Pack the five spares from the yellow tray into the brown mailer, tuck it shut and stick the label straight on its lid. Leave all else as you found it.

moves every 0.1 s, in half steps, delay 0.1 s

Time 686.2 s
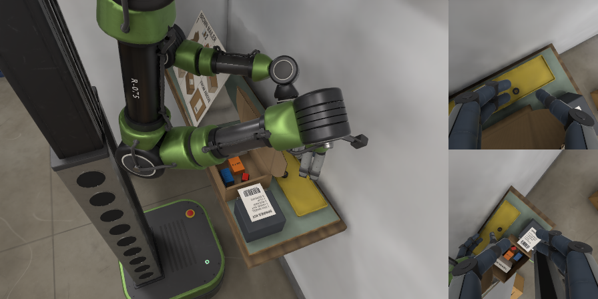C551 R552633351513599505461510409039t500471646i512528647m488527647e462618348 L560672392534594495483501401038t500528646i512473647m488473647e462616440

L483628521505480549500
L481594516503488536500
L485554511503494520500
hold
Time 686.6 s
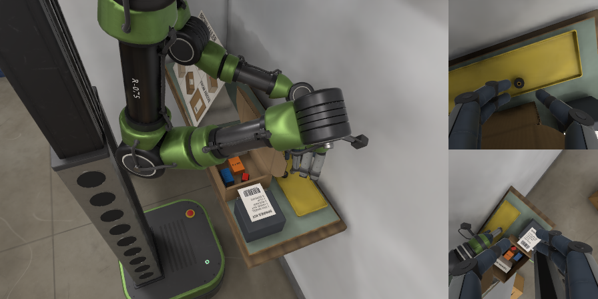C551 R552633351513599505461510409039t500471646i512528647m488527647e462618348 L558695396504600500497500400038t500528646i512473647m488473647e478610436

hold
hold
hold
hold
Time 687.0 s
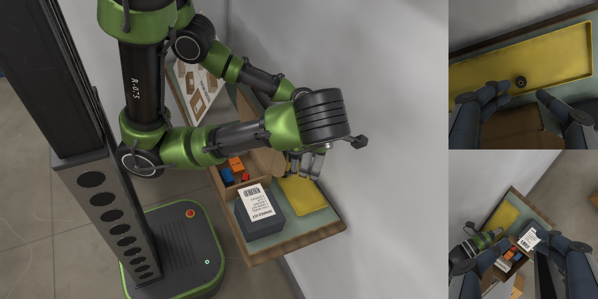C551 R552632351513599505461510409039t500471646i512528647m488527647e462618348 L557698397500600500498500400038t500528646i512473647m488473647e480609436

L497510503
L493520506
L493534508
L492542510
